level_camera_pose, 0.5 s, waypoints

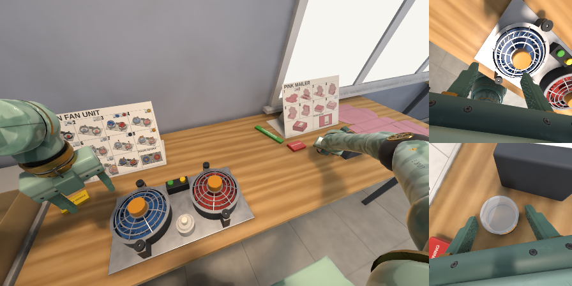R 573 560 568, 44 73 53, 77 0 -64, 78. L -295 344 186, 0 100 0, 73 0 69, 70. Base. Camera 1385, 0 67 74, 100 0 0
R643640392544573553577500436078 L426586296500600500573500569070 B500500500

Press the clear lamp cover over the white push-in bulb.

R643640392544573552576500435045
